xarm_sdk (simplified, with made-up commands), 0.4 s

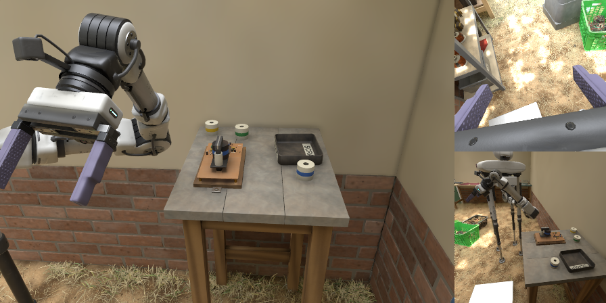R 452 -304 287, -44 -67 -60, -85 53 2, 110. Camera 590 -670 496, 21 85 -47, 97 -26 -3
arm.set_servo_cartesian([452.2, -304.2, 286.8, 177.9, -53.1, -120.4])
arm.set_gripper_position(850)

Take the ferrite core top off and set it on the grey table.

arm.set_servo_cartesian([458.6, -296.4, 284.9, 176.2, -53.1, -115.5])
arm.set_gripper_position(541)
